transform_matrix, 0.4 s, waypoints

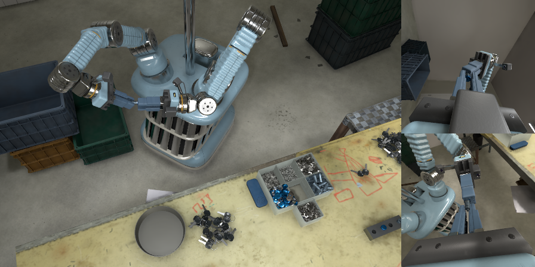R 477 78 129, -46 57 -68, 77 64 1, 10. L 456 112 121, 63 -75 17, -11 13 98, 15. Camera 942 622 1028, -46 -26 -85, -51 86 1
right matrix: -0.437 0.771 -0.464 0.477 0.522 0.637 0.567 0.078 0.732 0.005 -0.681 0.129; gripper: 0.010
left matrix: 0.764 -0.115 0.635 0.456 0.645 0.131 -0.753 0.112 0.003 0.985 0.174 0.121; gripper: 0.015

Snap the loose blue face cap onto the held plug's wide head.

right matrix: -0.437 0.764 -0.475 0.471 0.511 0.646 0.568 0.085 0.740 0.006 -0.672 0.127; gripper: 0.006
left matrix: 0.764 -0.115 0.635 0.454 0.646 0.132 -0.752 0.115 0.003 0.985 0.175 0.121; gripper: 0.007
